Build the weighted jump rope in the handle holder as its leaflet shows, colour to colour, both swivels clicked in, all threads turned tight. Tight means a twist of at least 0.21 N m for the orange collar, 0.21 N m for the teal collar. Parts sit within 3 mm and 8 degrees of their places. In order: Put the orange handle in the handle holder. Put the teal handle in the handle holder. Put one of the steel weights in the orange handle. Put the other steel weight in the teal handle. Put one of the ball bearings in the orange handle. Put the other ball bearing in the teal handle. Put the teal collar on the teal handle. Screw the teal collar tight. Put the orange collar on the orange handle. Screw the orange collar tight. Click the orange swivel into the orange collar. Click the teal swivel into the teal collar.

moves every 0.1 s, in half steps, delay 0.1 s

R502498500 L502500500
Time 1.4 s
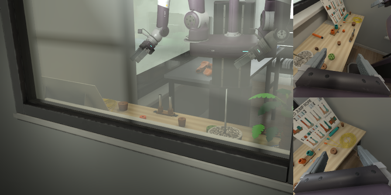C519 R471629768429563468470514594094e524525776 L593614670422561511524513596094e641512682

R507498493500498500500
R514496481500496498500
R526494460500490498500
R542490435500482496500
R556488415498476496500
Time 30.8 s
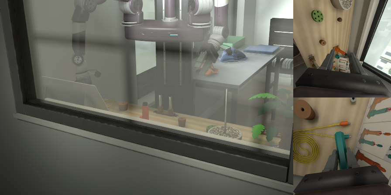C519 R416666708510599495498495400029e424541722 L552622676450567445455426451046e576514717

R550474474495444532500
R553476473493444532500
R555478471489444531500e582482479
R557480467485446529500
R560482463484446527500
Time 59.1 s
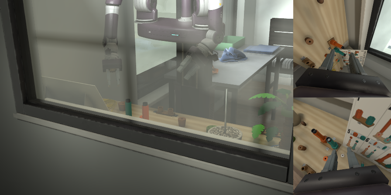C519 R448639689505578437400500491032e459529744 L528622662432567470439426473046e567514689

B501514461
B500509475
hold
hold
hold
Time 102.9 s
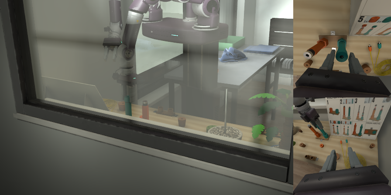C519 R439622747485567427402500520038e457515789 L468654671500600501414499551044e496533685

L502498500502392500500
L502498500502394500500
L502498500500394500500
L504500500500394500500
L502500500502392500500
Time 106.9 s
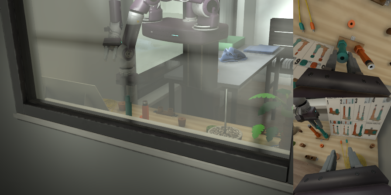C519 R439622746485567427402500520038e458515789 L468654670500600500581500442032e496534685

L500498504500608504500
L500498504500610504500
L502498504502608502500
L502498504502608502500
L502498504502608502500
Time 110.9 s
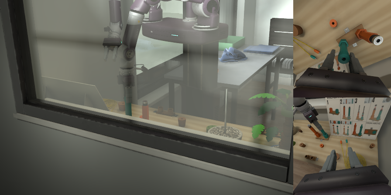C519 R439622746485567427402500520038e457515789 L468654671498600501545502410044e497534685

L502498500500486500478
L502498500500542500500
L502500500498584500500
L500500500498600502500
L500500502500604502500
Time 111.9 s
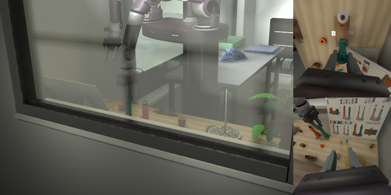C519 R439622746485567427402500520038e458515789 L468654670499600501419500442032e497534685

L501498506498600504500
L501498506498576504500
L502498504500548502500
L502498504500528502500
L502498502500518502500
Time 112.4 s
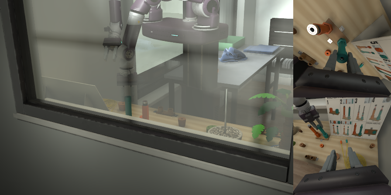C519 R439622746485567427402500520038e458515789 L468654671499600501400499497032e497534685

L502498502498514502500
L502498500498512502500
L502498500500512502500
L502498502500512502500
hold
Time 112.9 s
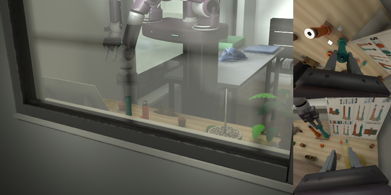C519 R439622746485567427402500520038e457515789 L468654671499600501400499508032e497534685

hold
L502498500500510502500
L502498500500518502500
L500498502500522502500
L500498502498520502500
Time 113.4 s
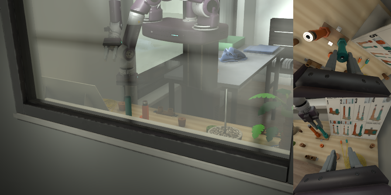C519 R439622746485567427402500520038e457515789 L468654671499600502402499519032e497534685

hold
L500498500500506504500
hold
hold
L500498502500502502517
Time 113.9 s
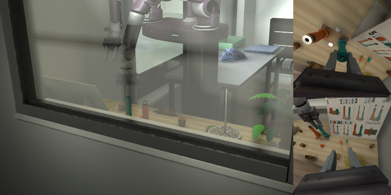C519 R439622746485567427402500520038e457515789 L468654671499600502403499523032e497534685

hold
hold
hold
hold
L502492498
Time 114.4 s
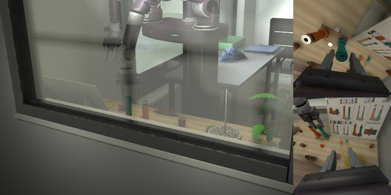C519 R439622747485567427402500520038e457515789 L468654671498600501403498524049e497534685

L504482500
L507466507500496500500
L513458517500492500509
L527464535500482498500
L540484552500472496500
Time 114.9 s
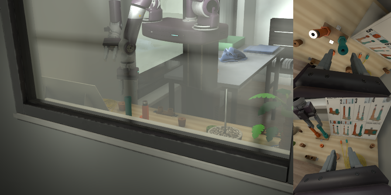C519 R439622746485567427402500520038e457515789 L470646675498600501401498517058e499526688

L547520562501462494500
L550556567501456494500
L543582560500456496500
L534596547500460498500
L525590532500470502500e477580512
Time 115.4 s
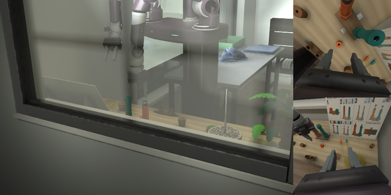C519 R439622747485567427402500520038e457515789 L481663691502600501402503478058e495537696

L518574522500480504500
L511550513500490502500
L505528507
L504512502
hold
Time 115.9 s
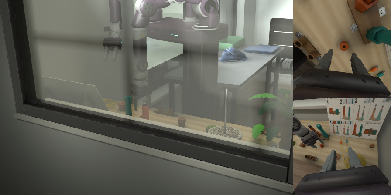C519 R439622746485567427402500520038e457515789 L484676695501600501405502469058e493548698

hold
hold
hold
L503506494
L503516490498500502500
L501528484
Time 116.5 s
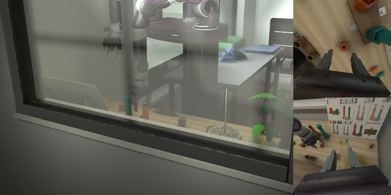C519 R439622747485567427402500520038e457515789 L484677694501600501405501469058e493550697

L502538482498500502500
L501538488
L503532494e512536499
L504522496e514526503
L504512498e508516503
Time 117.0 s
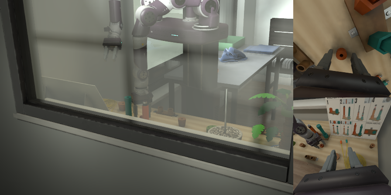C519 R439622746485567427402500520038e458515789 L484687691500600500405500469058e494560695

L502504500e504506502
L502500500500500502464e502502502
Le500500500
L502498500500500500500
hold
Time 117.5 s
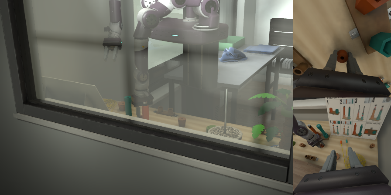C519 R439622746485567427402500520038e458515789 L484688691499600500405499469032e494561695

hold
L502492500
L502480498
L504460496500492500500
L505438492500484498500
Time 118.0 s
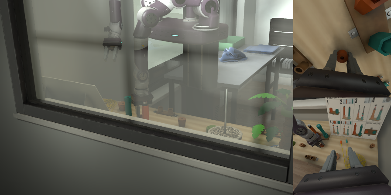C519 R439622746485567427402500520038e458515789 L484685690499600500405499468032e494556695

L503416484502472496500
L504402474504462496500
L504396460504452498500
L503398446502446498500
L502410430500442498500
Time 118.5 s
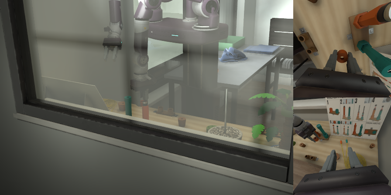C519 R439622746485567427402500520038e457515789 L483660683500600502422501438032e500531689

L501426420498442500500
L501446420498448500500
L503464426498458500500
L503480446498472500500
L501490466498484500500
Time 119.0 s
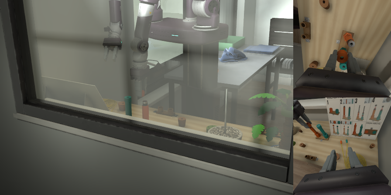C519 R439622746485567427402500520038e458515789 L483644663499600501458500409032e507522679

L501496484
L502498496498498500500
hold
hold
hold
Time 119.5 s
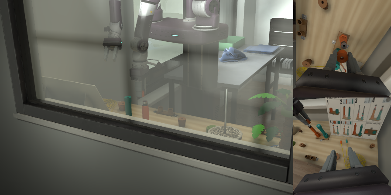C519 R439622746485567427402500520038e458515789 L484644660500600499463499407032e507522678

L508504497
L515510491
L521514488
L523518488500500500500
L517520491
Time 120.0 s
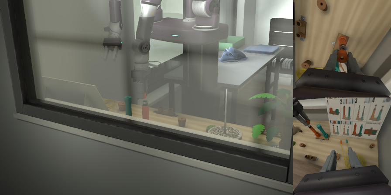C519 R439622746485567427402500520038e458515789 L487646658499600500463500407032e509525675

L508520497
L504518500
L502516500500500500500
L502510500
L502506500500506500500
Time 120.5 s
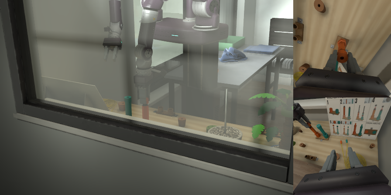C519 R439622746485567427402500520038e458515789 L488652657500600500462500407032e508529674

L502502500500540500500
L502502500500578500500
L502502500500594500500
L502502500500596502500
L502502500498596502500
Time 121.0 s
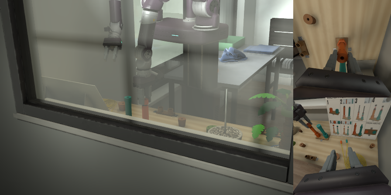C519 R439622746485567427402500520038e458515789 L488652657500600500418500443032e508530674

L502502500498596500500
L502502500498596500500
L502502500500596500500
L502502500500596500500
L502502500500588502500
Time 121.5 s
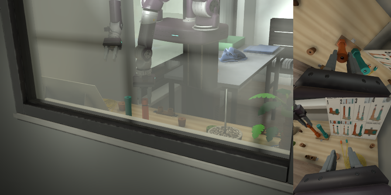C519 R439622746485567427402500520038e458515789 L488652657500600500405500531032e508530674

L502502500500556502500
hold
hold
hold
L500502500500454500512
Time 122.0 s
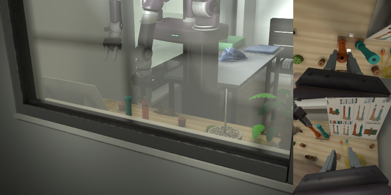C519 R439622746485567427402500520038e458515789 L488652657500600500420500560032e508530674

L500502500498408500500
L500502500498394500500
L500498500500392502500
L502496500500392502500
L504498500500394500500
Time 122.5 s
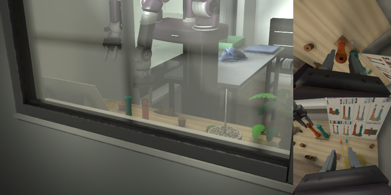C519 R439622746485567427402500520038e458515789 L487653657500600500402500478044e508530674

L504500502500394500500
L502498500500392500500
L502498500500392500500
L502498500500392500500
L502498502500394502500
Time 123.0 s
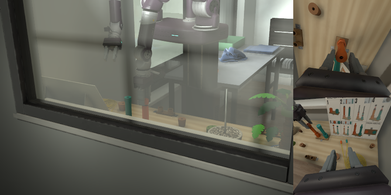C519 R439622746485567427402500520038e458515789 L488653657500600499469500405044e508530674

L502498502500392502500
L502500500502392500500
L502498500502394500500
L504498500500394500500
L504500500500392500500
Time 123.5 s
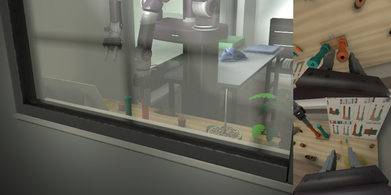C519 R439622746485567427402500520038e458515789 L488653657500600500566500425044e508530674

L502500500500392502500
L502498500500392502500
L502498500500394500500
L502498500500394500500
L502498502500392502500
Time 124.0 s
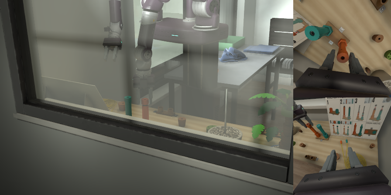C519 R439622746485567427402500520038e458515789 L488653657500600500598500519044e508530674

L502498502500392502500
L502498500500394500500
L502498500500392500500
L502498500500392500500
L502498500500394502500
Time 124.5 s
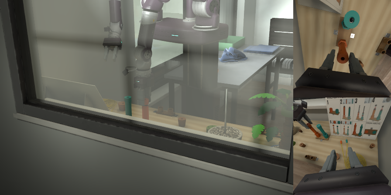C519 R439622746485567427402500520038e458515789 L488653657500600500533500594044e508530674

L502500500500394502500
L502500500500400500500
L502498500500438500500
L502498502500488500478
L502498502500544500500
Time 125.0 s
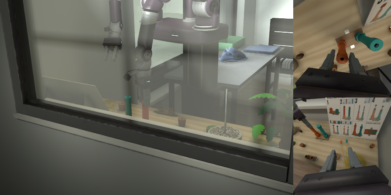C519 R439622746485567427402500520038e458515789 L488653657500600500457500590044e508530674

L502498500500588500500
L502498500500606500500
L502498498498608500500
L502498498498608500500
L502498498500606500500
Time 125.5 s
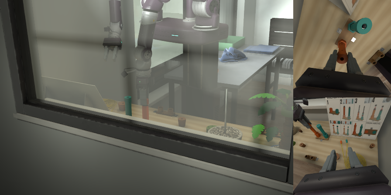C519 R439622747485567427402500520038e458515789 L488653657500600500540500592032e508530674

L502498496500606500500
L502498496498608502500
L500498498498608502500
L500498496498608500500
L500498496498608502500
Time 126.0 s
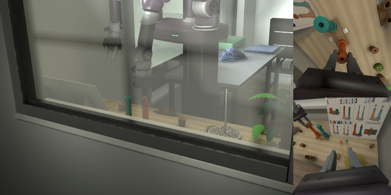C519 R439622746485567427402500520038e458515789 L488653657501600501599499512032e508531674

L500498498498606502500
L500498498498606502500
L498498498498608502500
L498498498498608502500
L500498498498608502500
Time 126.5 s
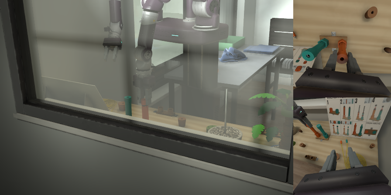C519 R439622746485567427402500520038e458515789 L488653657501600500561500421032e508531674

L500498498498606502500
L500498498498606502500
L500498498498608502500
L500498498498608502500
L500498500498606502500
